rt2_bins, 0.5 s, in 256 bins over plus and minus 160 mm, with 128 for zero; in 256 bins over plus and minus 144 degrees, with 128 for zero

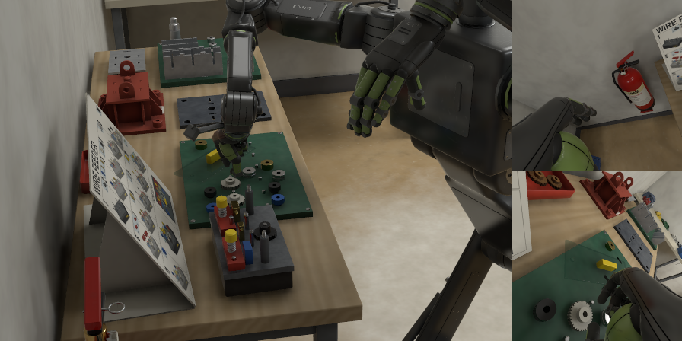R 342 -373 910, -14 3 -99, -17 -98 0, 16, tips 17 25 107, 17 68 108, 6 44 74, -10 41 66, -21 39 59. L 403 210 1279, 0 0 -100, -100 0 0, 96, tips 15 12 123, 21 -106 124, 4 -106 125, -13 -107 122, -28 -104 102. Base. Camera 1109 1028 1766, -45 -76 -47, -85 53 -4

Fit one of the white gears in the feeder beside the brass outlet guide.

0 128 127 127 128 128 128 213 128 128 128 128 128 128 128 128 128 128 128 128 128 128 128 128 128 128 128 128 128 0 128 128 128 128 128 128 128 128 128 128 128 128 128 128 128 128 128 128
